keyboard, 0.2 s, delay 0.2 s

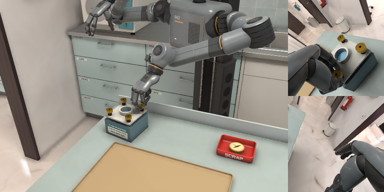R -215 382 1343, -1 100 0, -78 -1 -62, 96, tips 17 -13 122, 29 106 123, 6 107 125, -18 107 121. L -28 594 1001, 1 100 0, 76 -1 65, 17, tips 18 -32 123, 25 -65 124, 6 -66 124, -13 -41 58. Base. Camera 1570, -2 49 87, 100 3 0

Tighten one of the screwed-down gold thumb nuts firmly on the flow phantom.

L> e16 x15
